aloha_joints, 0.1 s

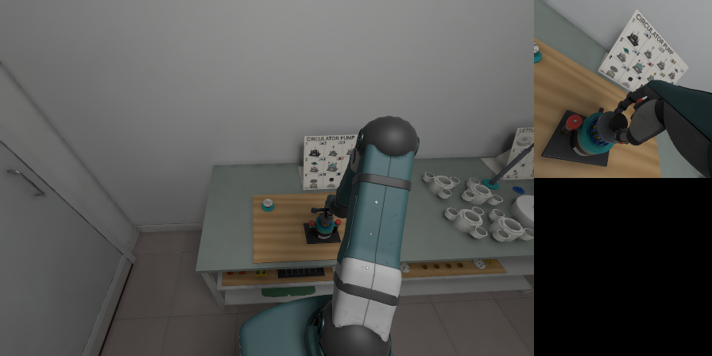R joints 26 45 123 -26 0, 506 -198 934, 0 0 -100, 90 -43 0, 11, tips 6 29 124, 25 64 125, 6 44 70. Torso joints 787. Camera 18 159 1739, 67 -12 -73, -18 -98 0
[0.448, 0.793, 2.149, -0.446, -0.003, 0.11, 0.006, 0.029, 0.124, 0.025, 0.064, 0.125, 0.006, 0.044, 0.070, 0.787]

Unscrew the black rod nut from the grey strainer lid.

[0.448, 0.793, 2.148, -0.444, -0.004, 0.00, 0.009, 0.051, 0.121, 0.023, 0.044, 0.119, 0.006, 0.045, 0.069, 0.787]
